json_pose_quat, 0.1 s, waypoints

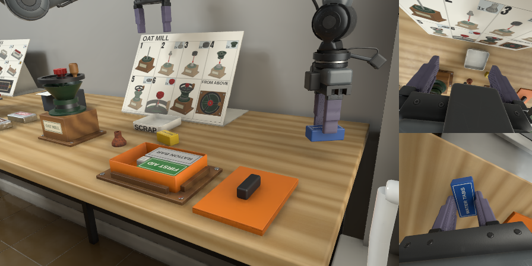R 450 -567 73, 0 0 -100, -83 -56 0, 36. L 569 -13 285, 0 0 -100, 0 -100 0, 94. Base. Camera -223 -679 285, 79 51 -33, 53 -85 -5
{"right": {"position": [0.450, -0.567, 0.073], "rotation": [0.000, 0.883, -0.470, 0.002], "gripper": 0.036}, "left": {"position": [0.569, -0.013, 0.285], "rotation": [0.000, 1.000, 0.000, 0.000], "gripper": 0.094}, "base": [0.000, 0.000, 0.000]}

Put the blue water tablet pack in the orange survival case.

{"right": {"position": [0.429, -0.537, 0.109], "rotation": [-0.002, 0.880, -0.476, -0.001], "gripper": 0.031}, "left": {"position": [0.568, -0.013, 0.285]}}
